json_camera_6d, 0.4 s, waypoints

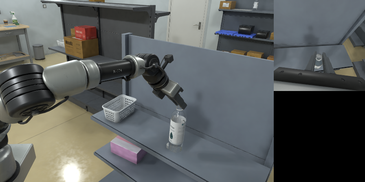R 175 52 869, 54 50 67, 58 36 -73, 24. Camera 674, 1 -91 -42
{"arm": {"position": [0.175, 0.052, 0.869], "rotation": [0.606, -0.790, 0.096, 0.580, 0.356, -0.733], "gripper": 0.024}}

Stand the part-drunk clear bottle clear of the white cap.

{"arm": {"position": [0.059, -0.004, 0.972], "rotation": [0.488, -0.847, 0.211, 0.755, 0.287, -0.590], "gripper": 0.016}}
